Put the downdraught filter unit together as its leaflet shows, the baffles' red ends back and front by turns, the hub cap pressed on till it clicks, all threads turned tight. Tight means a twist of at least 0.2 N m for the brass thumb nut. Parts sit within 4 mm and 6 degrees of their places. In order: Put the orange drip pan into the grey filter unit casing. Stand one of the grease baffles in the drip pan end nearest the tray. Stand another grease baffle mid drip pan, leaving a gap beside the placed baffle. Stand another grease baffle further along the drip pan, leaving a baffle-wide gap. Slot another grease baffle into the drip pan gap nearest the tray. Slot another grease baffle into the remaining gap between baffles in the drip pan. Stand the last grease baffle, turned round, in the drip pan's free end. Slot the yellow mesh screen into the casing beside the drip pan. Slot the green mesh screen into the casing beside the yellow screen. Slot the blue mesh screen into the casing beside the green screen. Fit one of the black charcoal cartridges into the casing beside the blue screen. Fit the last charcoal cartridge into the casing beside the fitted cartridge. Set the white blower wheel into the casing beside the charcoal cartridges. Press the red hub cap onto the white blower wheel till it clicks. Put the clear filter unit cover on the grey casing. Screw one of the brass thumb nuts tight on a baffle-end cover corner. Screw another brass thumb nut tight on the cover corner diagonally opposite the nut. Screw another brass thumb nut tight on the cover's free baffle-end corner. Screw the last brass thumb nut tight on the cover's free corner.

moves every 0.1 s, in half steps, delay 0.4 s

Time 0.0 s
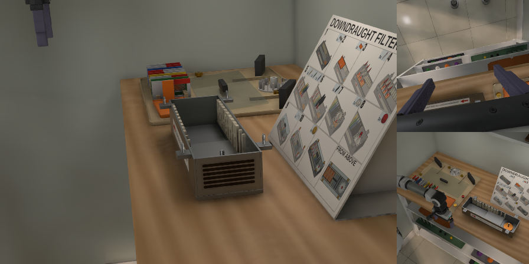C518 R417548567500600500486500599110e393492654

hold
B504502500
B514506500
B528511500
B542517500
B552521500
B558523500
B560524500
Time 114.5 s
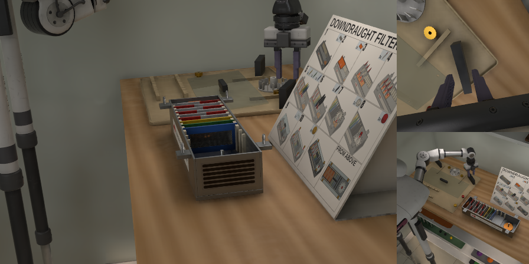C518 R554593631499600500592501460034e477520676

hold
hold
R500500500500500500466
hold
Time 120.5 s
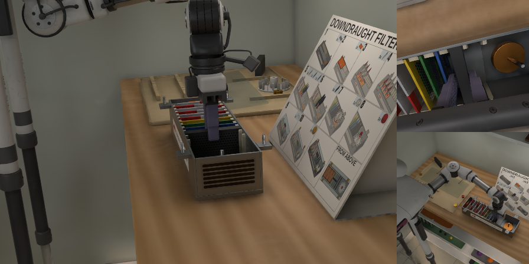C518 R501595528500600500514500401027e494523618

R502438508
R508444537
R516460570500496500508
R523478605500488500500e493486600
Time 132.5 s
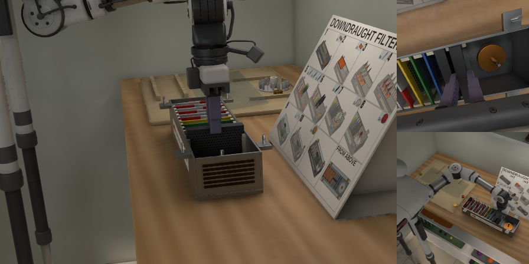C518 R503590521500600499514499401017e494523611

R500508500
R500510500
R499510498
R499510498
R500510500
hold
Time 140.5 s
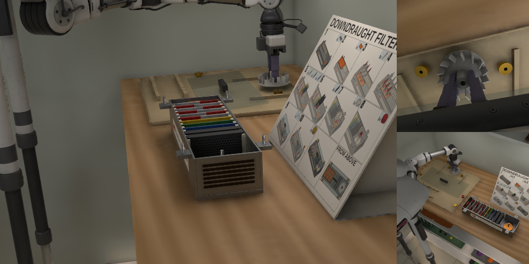C518 R551600676500600500514500401021e462533695

R471470378
R467488364
R463498357
R464500358
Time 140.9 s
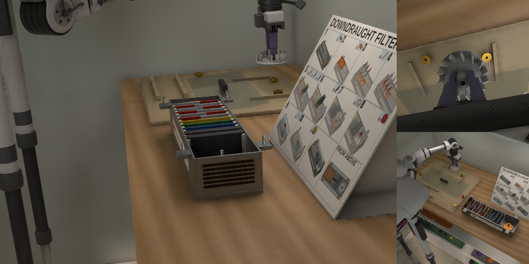C518 R549583670501600500514500401021e461525695

R464500358
R465500356
R465500356
R464500358
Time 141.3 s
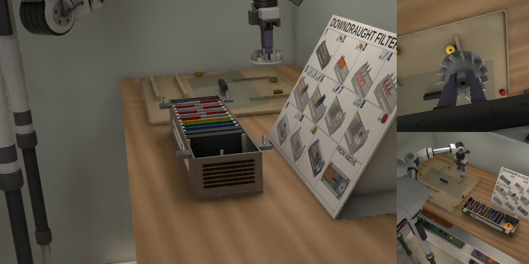C518 R542579644500600500514500401021e464520691

R464500358e552502431
R464500358e553502421
R463500357
R464500358
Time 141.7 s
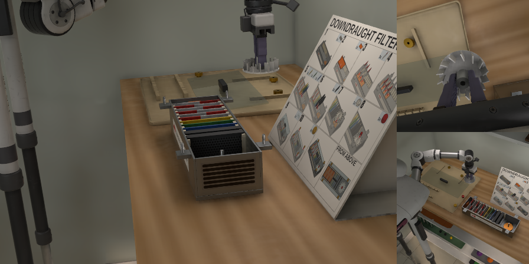C518 R535579615500600500514500401021e473518682

R463500357
R466500357
R463498357
R464498358
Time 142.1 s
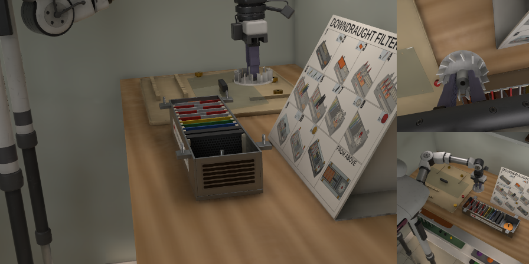C518 R527579587500600501514501401021e483518666

R464500358
R464500358
R463500357
R464500358497500499500
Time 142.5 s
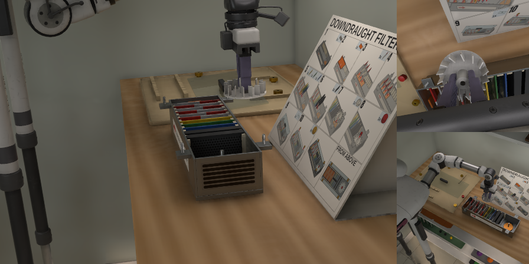C518 R520579558500600501514501401021e491517644

R466506366
R471514382
R479526415
R488536449
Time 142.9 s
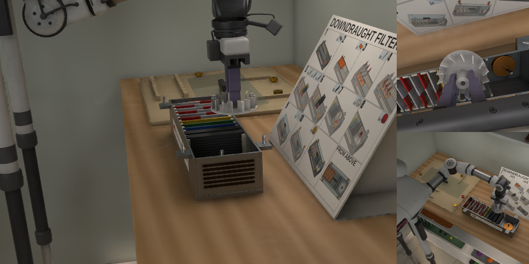C518 R512579530500600501514501401021e493518618

R497528479
R500512493
hold
R501502502
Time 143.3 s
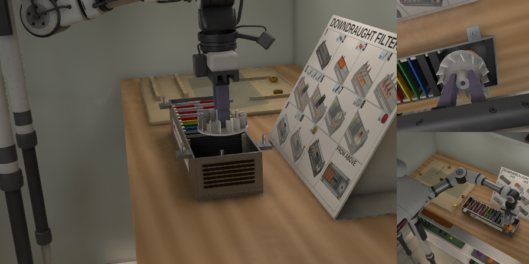C518 R506582506500600500514500401021e489521595

hold
hold
hold
R500502500
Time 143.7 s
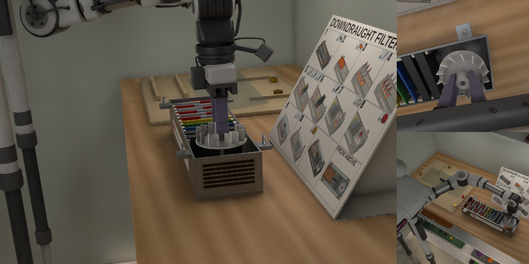C518 R505585503500600500514500401021e489523593

R500506500
R500510500
R500512500
R500512500
R500512500
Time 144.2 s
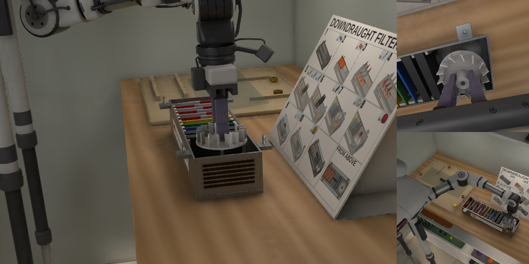C518 R505586503500600500514500401021e489523593

R498512501
R500512500
R500512500
R500512500
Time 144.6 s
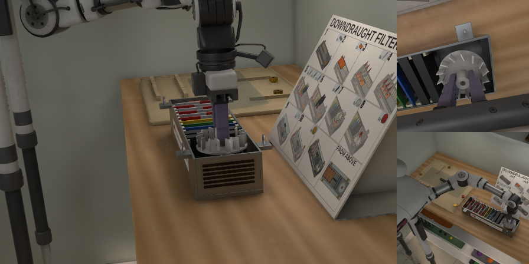C518 R505588503500600500514500401021e489524593

R500512500
R500512500
R500512500
R500512500
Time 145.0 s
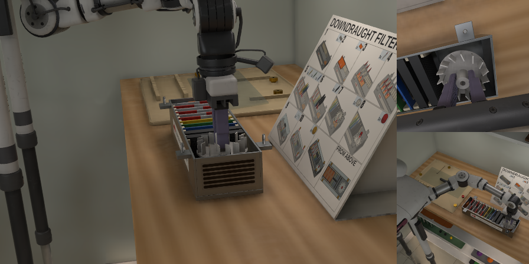C518 R505591503500600500514500401021e489526593

R500512500
R500512500
R500512500
R500512500
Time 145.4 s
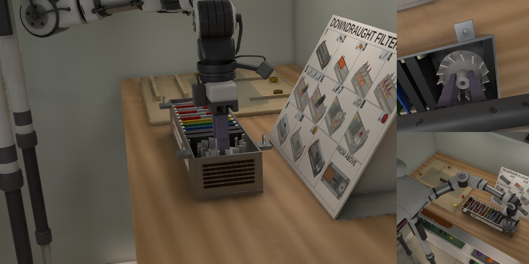C518 R505593503500600500514500401021e489527593

R500512500
R500512500
R500512500
R500512500
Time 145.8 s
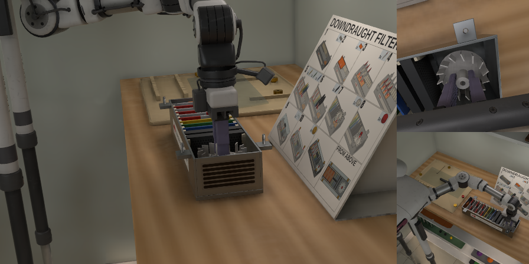C518 R505596503500600500514500401021e489528592

R500512500
R500512500
R500510500
R500510500
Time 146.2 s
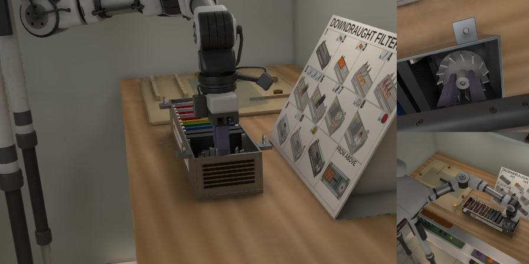C518 R505598503500600500514500401021e490529592

R500508500
hold
hold
R500500500
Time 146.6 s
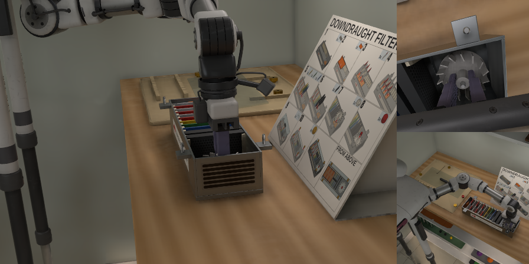C518 R505601503500600500514500401021e490530592

hold
hold
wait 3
R500502500500500500511
hold
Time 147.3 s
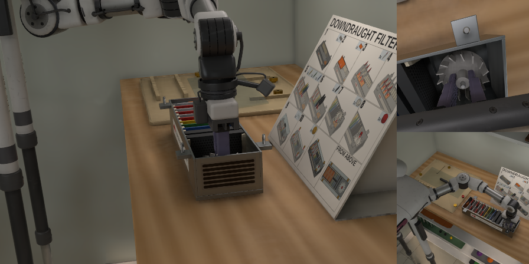C518 R505601503500600500514500401021e490531592

hold
R500500500
R500492500
R500480500
R500460500
R500436500
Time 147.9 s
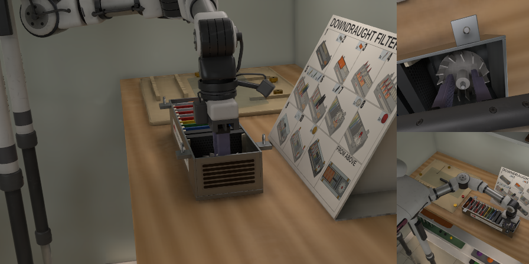C518 R505601503500600500514500401032e490531592

R500426512
R501432532
R502450562500508500506
R502466590500526500500
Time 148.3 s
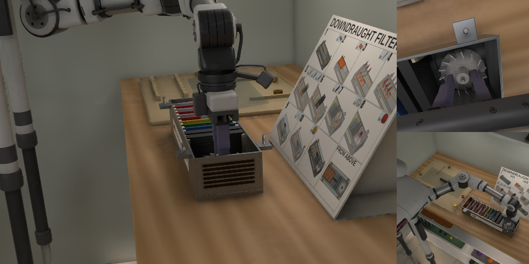C518 R505596503500600500514500401032e490529592

R502480613501544502500
R502490632503558501500
R502496639503564501500
R502500643501566502500
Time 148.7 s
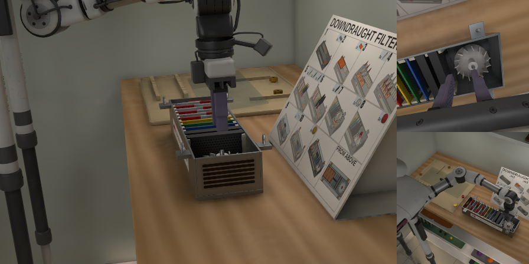C518 R505583512501600500510499400032e491521599

R504500642501568502500
R505502644501568502500
R502500643503568501500
R502502643503568501500e458516632
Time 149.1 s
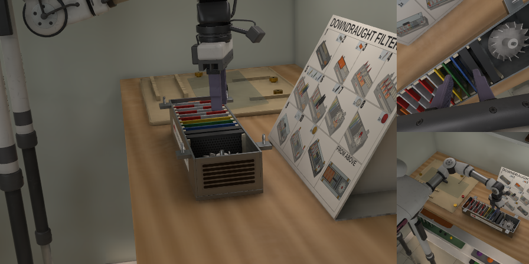C518 R506581537501600500471500404038e494518624

R502502643501568502500e449522629
R502504643501566502500e440524625
R503506641501566502500e432522616
R503514636502564499500e427526604
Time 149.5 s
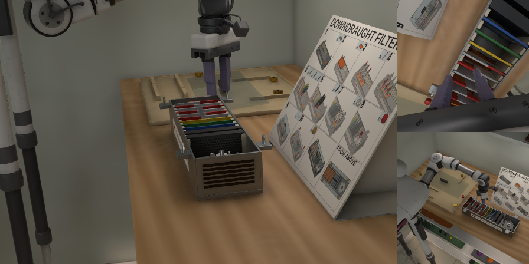C518 R507581566500600500431500428038e490519652

R503526625502554499500
R501540602501534502500
R502550573501516502500
R501554541
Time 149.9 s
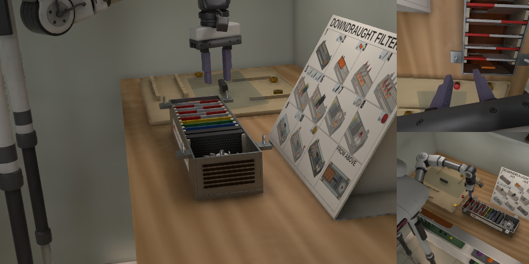C518 R507582594500600499406500466038e478523677

R501546521
R500528507
R501510502
hold
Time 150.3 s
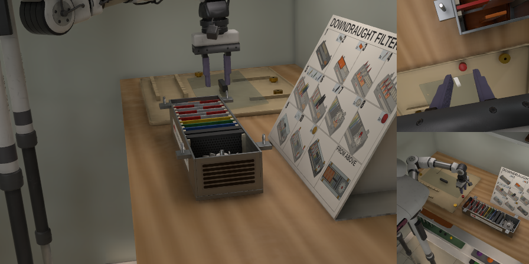C518 R508590613500600500401500487038e465529692

hold
hold
R500516500
R501532502
R501550502
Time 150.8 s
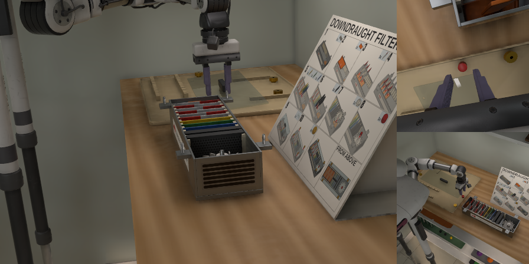C518 R508595614500600500401500487038e464532694

R501556502
R500552500
R501540502
R501522502
hold
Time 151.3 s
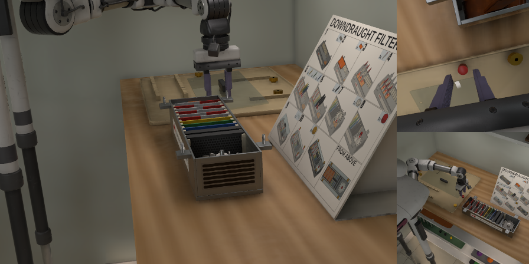C518 R508600614500600500401500487038e464535694

hold
hold
R500500500500500500462
hold
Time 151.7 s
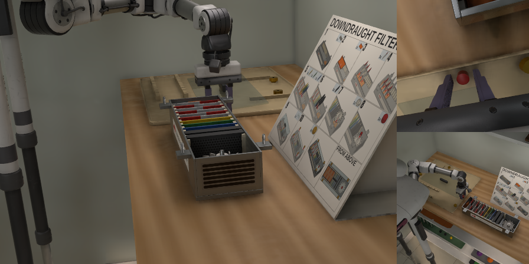C518 R508609615500600500401500487038e464539693

hold
hold
hold
hold
R500492500
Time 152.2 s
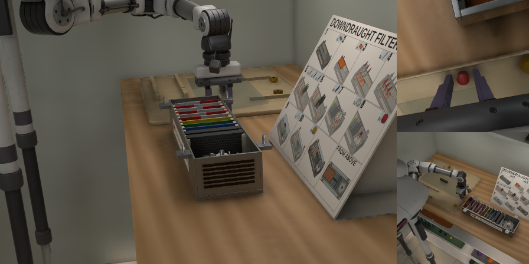C518 R508609615500600500401500487030e464539693

R500478500
R500456500
R499432498
R499416494e499462498
R500410484e509462488
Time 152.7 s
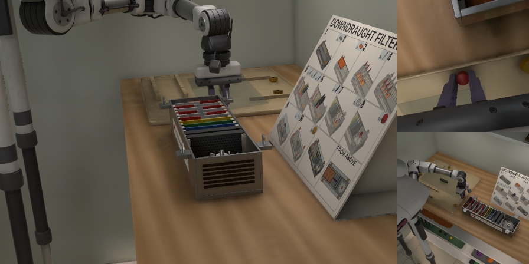C518 R508608615500600500401500487021e464539693

R500418461501490502500
R500430430500474500500
R498454399500458500500
R497476375500448500500
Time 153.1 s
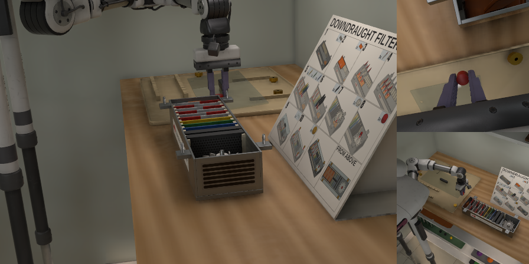C518 R508596614500600500401500487021e464532694

R496494362500442500500
R496500358497440499500
R498500357497438499500
R498500357497438499500
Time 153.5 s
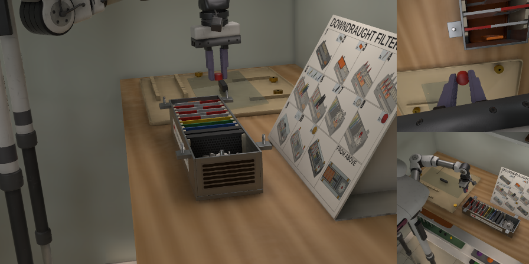C518 R508582602500600500404500471021e472525685

R498500357499438498500
R496500358499440498500
R497500359499440498500
R497500359499438498500
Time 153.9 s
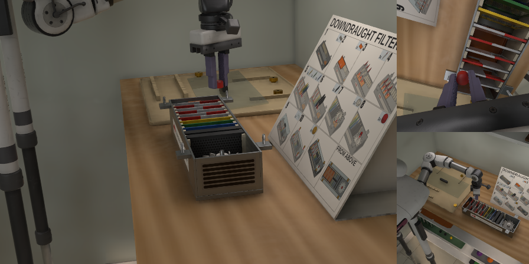C518 R507581574500600500424500435021e486520662

R499500358497438499500
R499500358497438499500
R499506366499444498500
R497516375499450498500
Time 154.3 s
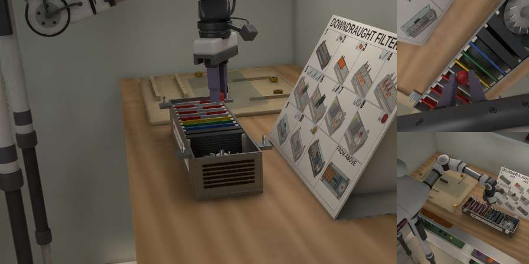C518 R506581545500600501457500410021e493518635

R499532405499464498500
R501544443
R503542477
R503524493
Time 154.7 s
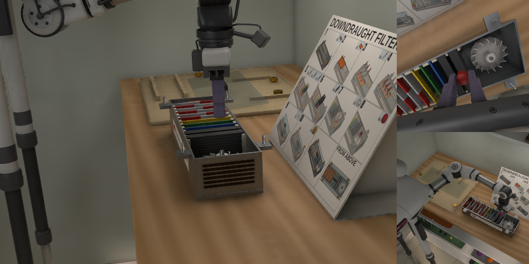C518 R505581517500600501498501400021e492519607

hold
hold
hold
R501504502
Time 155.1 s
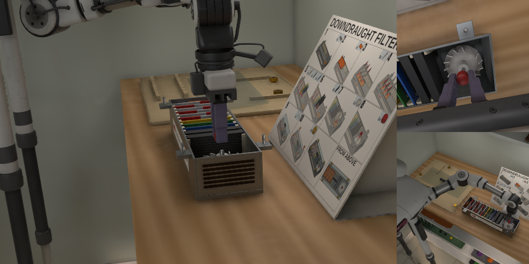C518 R505589504500600501514500401021e489524592

R501508502
R500512500
R500512500
R500512500
R500512500
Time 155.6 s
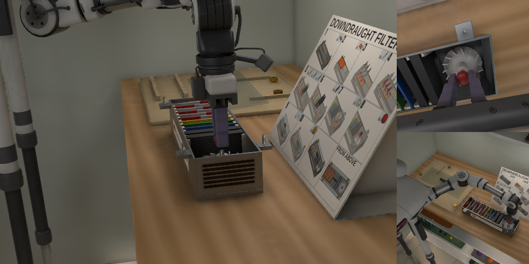C518 R505590503500600500513500401021e489524592

R500514500
R500514500
R500514500
R500512500
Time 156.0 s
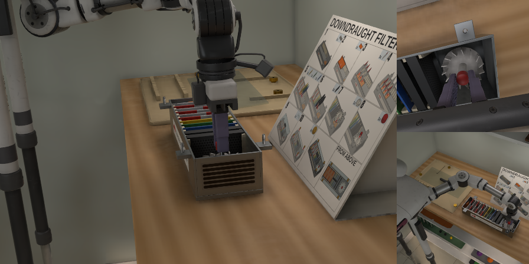C518 R505592503500600500513500401021e489525592

R500514500
R500518500
R500522500
R501522502
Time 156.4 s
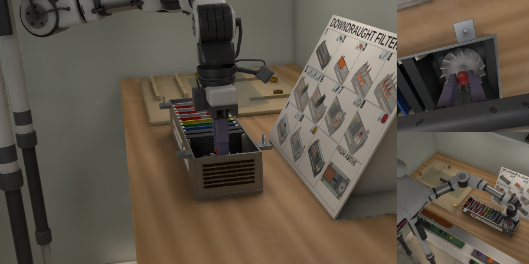C518 R505595503500600500513500401021e489527592

hold
R501522502
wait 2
R500516500
R500508500
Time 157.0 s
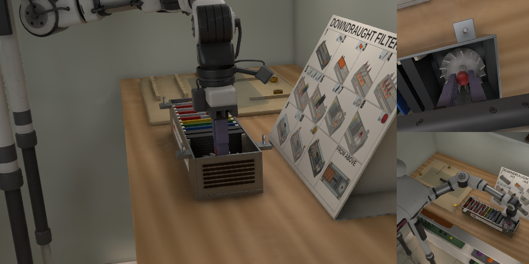C518 R505595503501600500513500401021e489527592

R500502500
R500498500
R500496500
hold
hold
R500496500500498500511
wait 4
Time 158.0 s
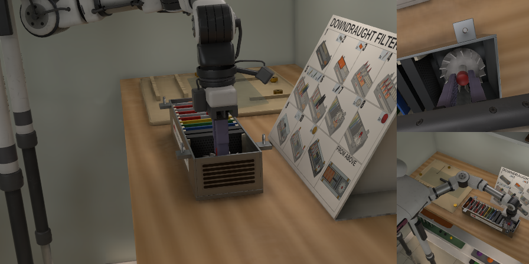C518 R505595503500600500513500401021e489527592

hold
R500494500
R500478500
R501458502
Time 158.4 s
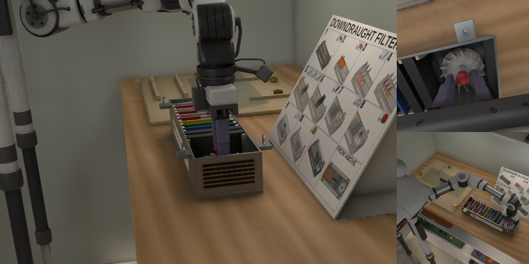C518 R505594503501600500514500401032e489526592

R500444504
R501446525
R502458557e515480561
R505474593500500500540e523482593
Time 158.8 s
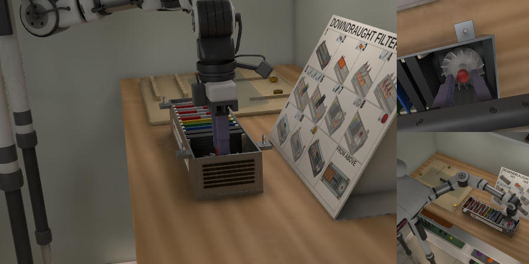C518 R505592503500600500514500401032e489526592

R507484620500502500540
R507492636502502499540
R506496646502500499540
R505500649502500499540
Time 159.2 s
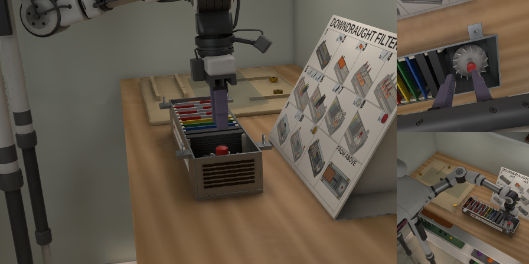C518 R505582511501600500514500401032e490520598

R505502649502500499540
R505502649502502499540
R505502649503502501530
R506500650
